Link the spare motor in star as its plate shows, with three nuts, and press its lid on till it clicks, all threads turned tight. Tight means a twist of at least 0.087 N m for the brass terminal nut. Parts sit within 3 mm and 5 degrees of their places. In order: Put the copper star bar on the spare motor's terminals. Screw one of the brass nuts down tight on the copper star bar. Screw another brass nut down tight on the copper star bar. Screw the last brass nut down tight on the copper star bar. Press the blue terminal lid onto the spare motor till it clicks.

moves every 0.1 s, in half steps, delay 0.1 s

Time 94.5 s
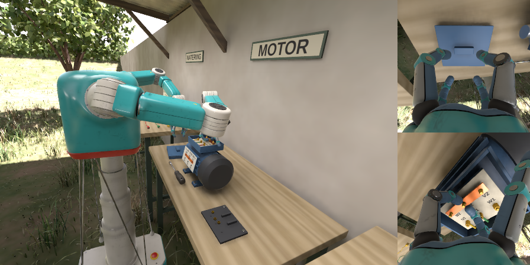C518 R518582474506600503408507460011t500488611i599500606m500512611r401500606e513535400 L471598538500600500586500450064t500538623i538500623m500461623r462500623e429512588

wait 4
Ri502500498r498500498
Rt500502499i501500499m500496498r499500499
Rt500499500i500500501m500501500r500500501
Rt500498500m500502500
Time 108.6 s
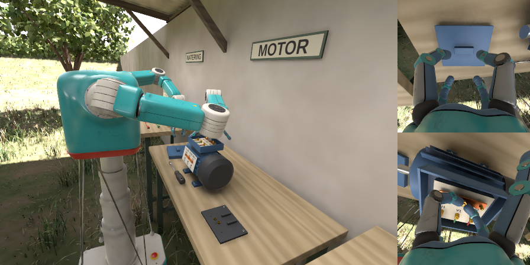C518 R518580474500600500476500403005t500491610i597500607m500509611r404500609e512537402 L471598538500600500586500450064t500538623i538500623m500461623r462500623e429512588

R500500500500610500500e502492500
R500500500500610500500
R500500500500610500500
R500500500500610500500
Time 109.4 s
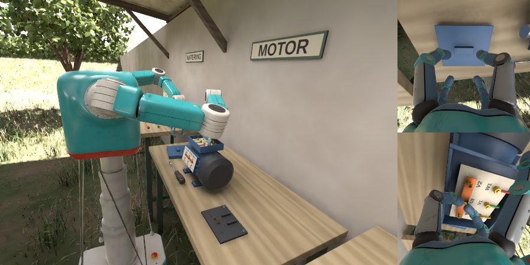C518 R518581474500600500408500539005t500491610i597500607m500509611r404500609e513537402 L471598538500600500586500450064t500538623i538500623m500461623r462500623e429512588

R498500498500586500500
R498500498500564500500
R498500498500542502500
R498500498500522500500
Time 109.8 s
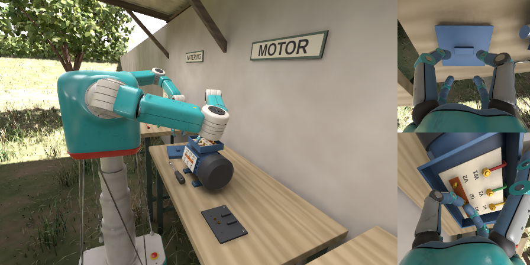C518 R518581474500600500432499573005t500491610i597500607m500509611r404500609e512539402 L471598538500600500586500450064t500538623i538500623m500461623r462500623e429512588

hold
hold
R498498498t500509493m500485488r499500499
R498498498500496500500t500503498m500494497
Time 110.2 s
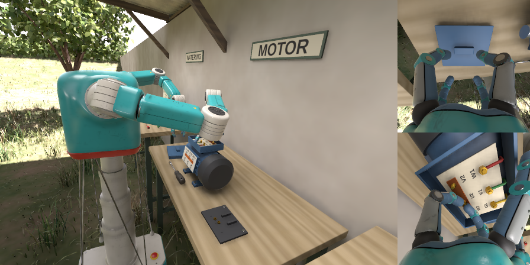C518 R518581474500600501433500574005t500491610i597500607m500509611r404500609e512539402 L471598538500600500586500450064t500538623i538500623m500461623r462500623e429512588

R498494498500484500500t500499500i499500500m500501500r499500500
R498492498500464500500t500498500i499500500m500502500
R498490500500430500500t500496500i501500500m500504500
R498490500500402500500t500497500i503500498r500500501
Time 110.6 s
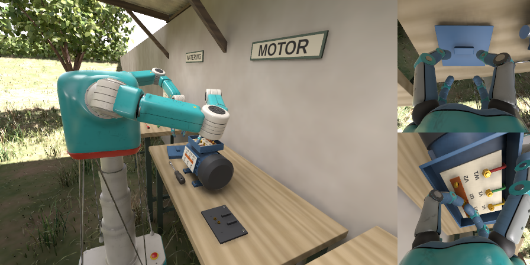C518 R518579474500600500409500542010t500488610i597500607m500511611r404500608e513537402 L471598538500600500586500450064t500538623i538500623m500461623r462500623e429512588

R498492500500392500500i502500499m500503500
R500496500500388498500i499500501r500500501
R498498500500388498500t500499501
R498496500500388500500
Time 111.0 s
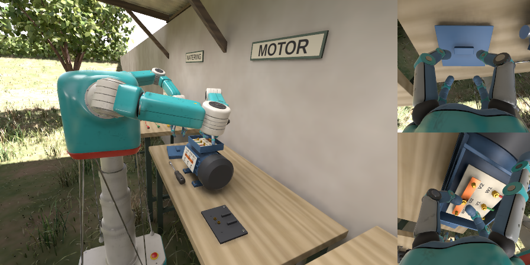C518 R518579474500600500404500471013t500487610i596500609m500513611r405500609e513534402 L471598538500600500586500450064t500538623i538500623m500461623r462500623e429512588

R498496500500388500500r499500499
R498498500500388500500
R498498498502386500500
R498496498502388500500
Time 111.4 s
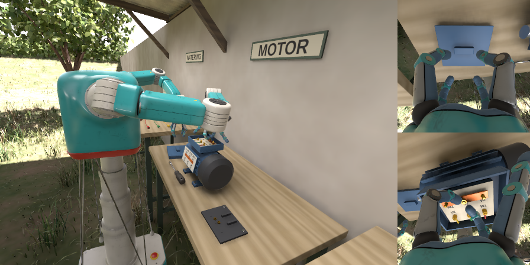C518 R518579474499600500468500405013t500486611i596500609m500513611r404500609e514531402 L471598538500600500586500450064t500538623i538500623m500461623r462500623e429512588

R498496500500388498500e500498500
R498498500500388498500
R498498500500388500500
R498496500500388500500
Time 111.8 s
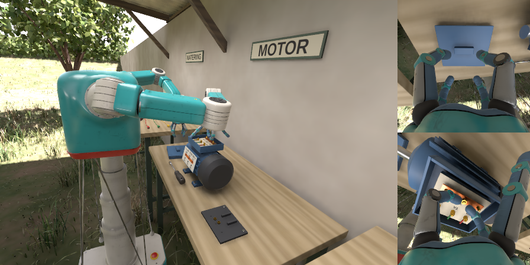C518 R518579474500600500541500409013t500486611i596500609m500513611r404500609e514530402 L471598538500600500586500450064t500538623i538500623m500461623r462500623e429512588

R498498500500388500500
R498498500500386500500
R498496498500386500500
R498496498500388500500
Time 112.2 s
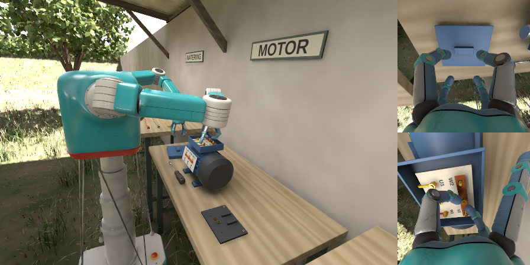C518 R518579473500600499598500481013t500486611i596500609m500513611r404500609e514528402 L471598538500600500586500450064t500538623i538500623m500461623r462500623e429512588

R498498500502388500500
R498498500502388500500
R498498500500388498500
R498500500500388498500
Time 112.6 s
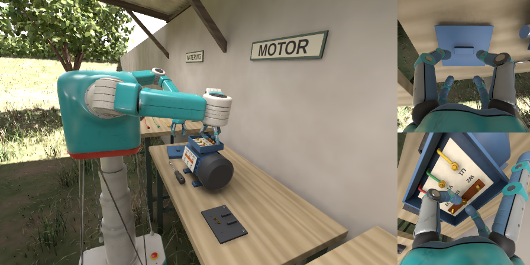C518 R518579474500600500586500552013t500486611i596500609m500513611r404500609e514527401 L471598538500600500586500450064t500538623i538500623m500461623r462500623e429512588

R498502500500388500500
R500504500500396500500
R500502500500434500500
R498498498500476500500
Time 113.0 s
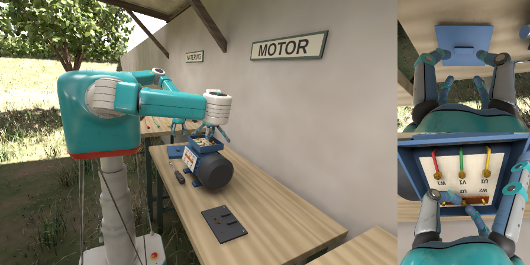C518 R518580474500600500531500595013t500486611i596500609m500513611r404500609e514526401 L471598538500600500586500450064t500538623i538500623m500461623r462500623e429512588

hold
hold
R498498500
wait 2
R498500500
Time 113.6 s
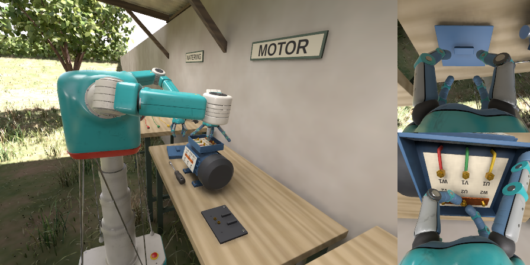C518 R518580474500600500530500595013t500486611i596500609m500513611r404500609e514526401 L471598538500600500586500450064t500538623i538500623m500461623r462500623e429512588

hold
hold
hold
Rt500505500i500500499m500495500
hold
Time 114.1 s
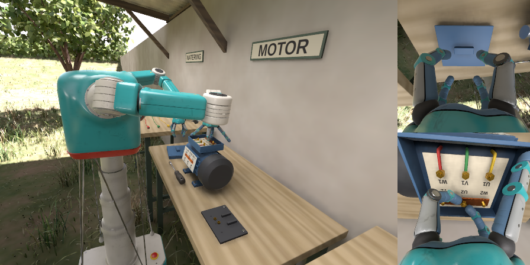C518 R518581474500600500531500595012t500487611i596500609m500513611r404500609e514526401 L471598538500600500586500450064t500538623i538500623m500461623r462500623e429512588

Rt500505500m500495500
Rt500502499m500499499
Rt500507494i501500499m500489491r502500502
Rt500513488i499500500m500480482r505500504
Rt500517484i497500502m500475475
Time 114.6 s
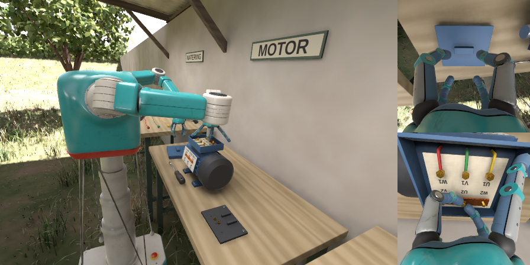C518 R518581474500600500531500595005t500491611i593500612m500510611r404500609e514526401 L471598538500600500586500450064t500538623i538500623m500461623r462500623e429512588

Ri496500503r505500504
Ri497500502r505500504
Rt500517484i498500501r505500504
Rr506500504
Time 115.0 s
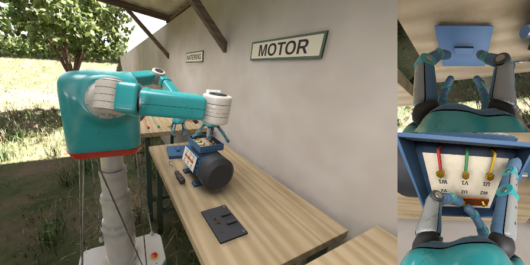C518 R518581474500600500531500595005t500491611i584500618m500510611r411500615e514526401 L471598538500600500586500450064t500538623i538500623m500461623r462500623e429512588

Ri501500499r506500504
hold
Ri507500495r490500492
Ri507500496
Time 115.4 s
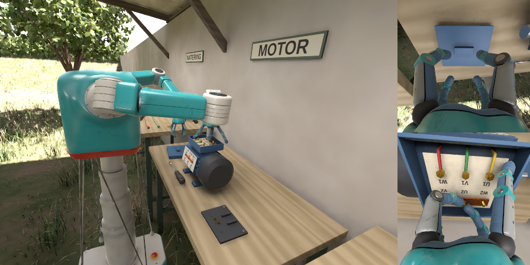C518 R518581474500600500531500595005t500491611i582500620m500510611r415500617e514526401 L471598538500600500586500450064t500538623i538500623m500461623r462500623e429512588

hold
Ri506500495r492500493
Ri507500495
Ri509500493
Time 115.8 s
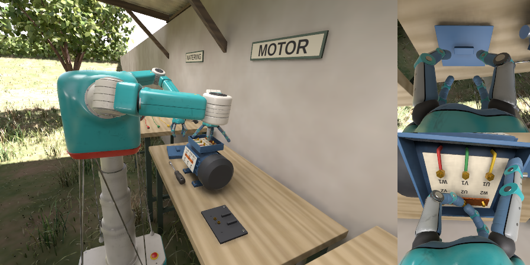C518 R518581474500600500531500595005t500491611i589500615m500510611r403500608e514526401 L471598538500600500586500450064t500538623i538500623m500461623r462500623e429512588

Ri509500492
hold
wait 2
R498496500500548500500
R498496500500596500500
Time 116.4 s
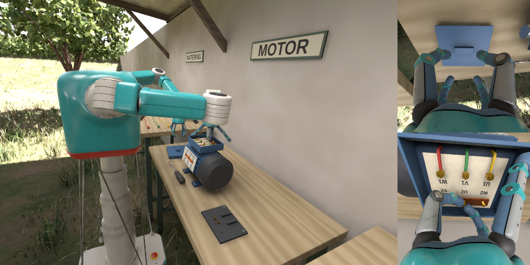C518 R518581474500600500535500594005t500491611i594500610m500510611r402500607e514526401 L471598538500600500586500450064t500538623i538500623m500461623r462500623e429512588

R498496500500614500500e500510502
R498496500500616500500
R498496500500616500500
R498496498500616500500
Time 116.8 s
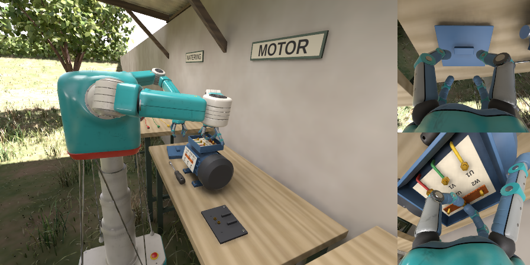C518 R518581474500600500594500535005t500491611i594500610m500510611r402500607e514528402 L471598538500600500586500450064t500538623i538500623m500461623r462500623e429512588

R498496498500616500500
R498496498500616500500
R498496498500616500500
R498496498500616500500e498514502
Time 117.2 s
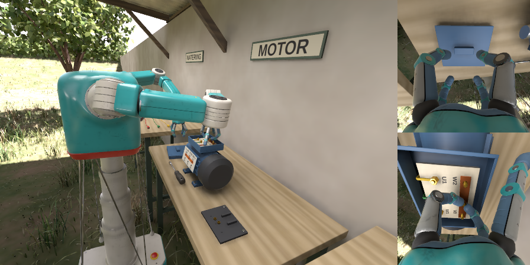C518 R518581474500600500587500451005t500491611i594500610m500510611r402500607e514529402 L471598538500600500586500450064t500538623i538500623m500461623r462500623e429512588

R498496498500616502500
R498496498500616502500
R498496498500616500500
R498496500500614500500
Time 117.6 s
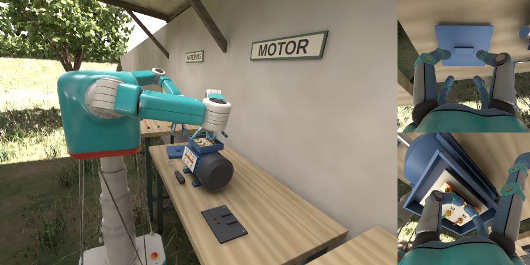C518 R518581474500600500507500400005t500491611i594500610m500510611r402500607e514532402 L471598538500600500586500450064t500538623i538500623m500461623r462500623e429512588

R498496500500614500500
R498496500500616500500
R498496500500616500500
R498496500500616500500
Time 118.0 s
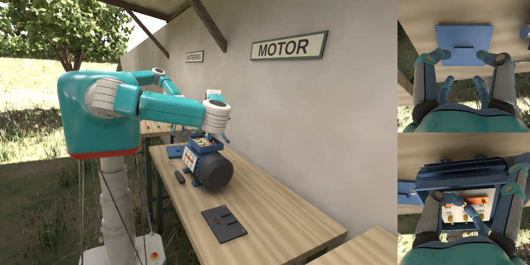C518 R518581474500600500437500422005t500491611i594500610m500510611r402500607e513534402 L471598538500600500586500450064t500538623i538500623m500461623r462500623e429512588

R498496500500616500500e496520501
R498496500500616500500
R498496500500616502500
R498496500500614502500
